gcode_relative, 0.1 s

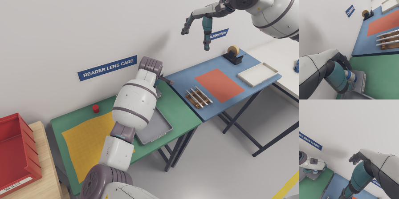R 651 -240 1204, 0 0 -100, 100 0 0, 119, tips 21 -14 152, 34 130 154, 9 130 155. L 698 -81 935, 10 3 -99, -64 77 -4, 45, tips 22 -25 153, 33 -90 154, 8 -92 155. Base. Camera 190 332 1586, 51 -40 -76, -53 -84 8

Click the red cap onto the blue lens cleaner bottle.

T2 G91 G1 X0.0 Y0.0 Z0.0 A0.0 B0.0 C0.0 S50.4
T2 M100 (middle) 1.0 0.3 0.0
